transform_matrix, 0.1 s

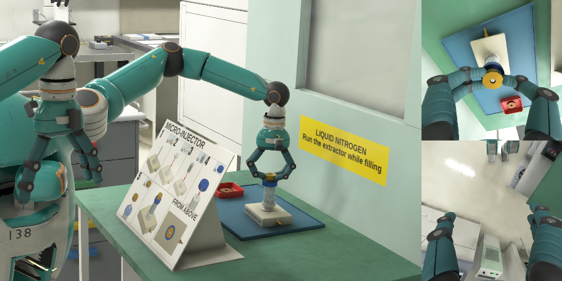R 354 -114 326, 0 0 -100, 0 100 0, 126, tips 0 -75 146, 12 74 147, -12 74 147. L 284 681 123, 0 0 -100, -75 -66 0, 22, tips 0 23 129, 12 -16 131, -12 -16 131. Base. Camera 1189 -831 696, -57 78 -26, 80 60 3
right matrix: -1.000 -0.001 0.004 0.354 -0.001 1.000 0.000 -0.114 -0.004 0.000 -1.000 0.326; gripper: 0.126; thumb: 0.000 -0.075 0.146; index: 0.012 0.074 0.147; middle: -0.012 0.074 0.147
left matrix: 0.658 -0.753 -0.004 0.284 -0.753 -0.658 0.001 0.681 -0.003 0.002 -1.000 0.123; gripper: 0.022; thumb: 0.000 0.023 0.129; index: 0.012 -0.016 0.131; middle: -0.012 -0.016 0.131
base: 0.000 0.000 0.000

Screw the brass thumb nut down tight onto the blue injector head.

left matrix: 0.665 -0.747 -0.004 0.284 -0.747 -0.665 0.001 0.681 -0.004 0.002 -1.000 0.123; gripper: 0.019; index: 0.012 -0.016 0.130; middle: -0.012 -0.015 0.130
